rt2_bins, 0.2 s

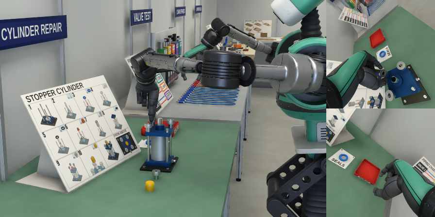R 447 -288 231, 0 0 -100, 100 -1 0, 23, tips 15 20 124, 15 73 125, 6 44 75, -10 40 66, -22 39 60. L 522 69 156, 1 1 -100, -12 99 1, 17, tips 14 -24 125, 15 -69 126, 6 -43 74, -10 -40 66, -22 -39 59. Base. Camera 178 1563 525, 20 -96 -22, -98 -20 0

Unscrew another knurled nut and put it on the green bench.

0 128 128 128 128 128 128 195 128 128 128 128 128 128 128 128 128 128 128 128 128 128 128 127 128 127 128 129 45 211 128 128 128 128 128 128 128 128 128 128 128 128 128 128 128 128 128 128
